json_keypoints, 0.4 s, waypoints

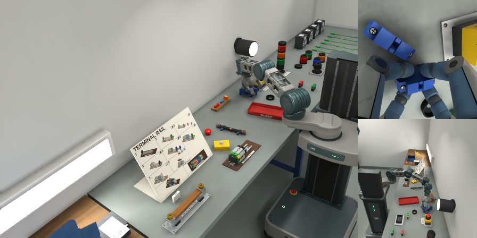R -248 -585 838, -37 8 -93, -48 84 26, 22, tips 0 -20 156, 20 0 156, 0 20 156, -20 0 156. Base. Camera 1556 382 2015, -60 -57 -56, -63 77 -9
{"arm": {"points": [-203.7, -595.2, 949.0, -237.8, -602.8, 832.4, -257.6, -567.9, 843.3], "thumb": [0.0, -20.3, 155.6], "index": [20.0, 0.0, 155.9], "middle": [0.0, 20.3, 155.7], "ring": [-19.9, 0.0, 155.6]}, "base": [0.0, 0.0, 0.000]}

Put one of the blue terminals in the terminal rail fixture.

{"arm": {"points": [-204.3, -595.7, 999.2, -241.2, -596.7, 884.2, -254.2, -574.0, 891.4], "thumb": [0.0, -2.3, 146.5], "index": [-8.7, 0.0, 138.1], "middle": [0.0, -8.5, 137.9], "ring": [8.8, 0.0, 137.8]}, "base": [-0.9, 0.0, 0.001]}
